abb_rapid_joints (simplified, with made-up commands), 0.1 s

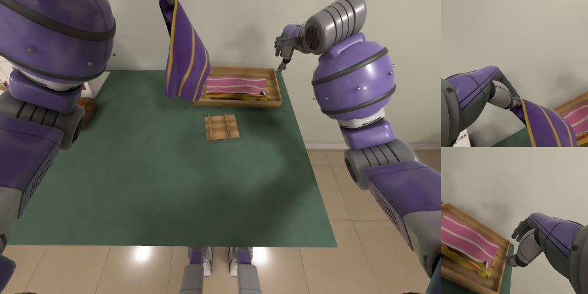R joints 72 28 -25 105 18 -82 31, 645 -194 177, 32 -1 -95, 95 -4 32, 43, tips 15 18 124, 21 76 125, 4 76 125, -12 76 122. L joints 91 27 -35 122 19 -98 43, 585 105 347, 55 -2 -84, -84 3 -55, 0, tips 16 -39 125, 19 -53 126, 5 -48 126, -13 -47 122. Torso joints 408. Base. Head 0 60. Camera 161 0 451, 50 0 -87, 0 -100 0
T_ROB_R: MoveAbsJ [71.5,28.4,-25.1,104.5,17.9,-81.9,30.8], v10, fine, tool0;
T_ROB_R: g_MoveTo 43.3;
T_ROB_R: Set_thumb [14.9,17.6,124.1];
T_ROB_R: Set_index [21.1,76.0,125.1];
T_ROB_R: Set_middle [4.2,75.8,125.4];
T_ROB_R: Set_ring [-12.3,76.3,121.7];
T_ROB_L: MoveAbsJ [91.4,26.9,-35.2,121.7,19.1,-97.9,42.7], v10, fine, tool0;
T_ROB_L: g_MoveTo 0.0;
T_ROB_L: Set_thumb [16.5,-39.5,125.4];
T_ROB_L: Set_index [18.5,-53.1,126.0];
T_ROB_L: Set_middle [4.9,-48.4,126.3];
T_ROB_L: Set_ring [-12.5,-46.6,121.7];
Set_torso [407.7];
Set_base [0.0,0.0,0.0];
Set_head [0.0,60.0];

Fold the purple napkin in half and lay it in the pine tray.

T_ROB_R: g_MoveTo 43.4;
T_ROB_R: Set_thumb [14.4,17.1,124.1];
T_ROB_R: Set_index [21.0,76.0,125.1];
T_ROB_R: Set_middle [3.9,75.4,125.6];
T_ROB_R: Set_ring [-12.5,76.0,121.8];
T_ROB_L: g_MoveTo 0.3;
T_ROB_L: Set_thumb [19.0,-71.8,109.8];
T_ROB_L: Set_index [19.7,-33.7,117.3];
T_ROB_L: Set_middle [4.9,-37.8,120.0];
T_ROB_L: Set_ring [-12.5,-47.3,121.7];
Set_base [-0.1,0.1,0.0];
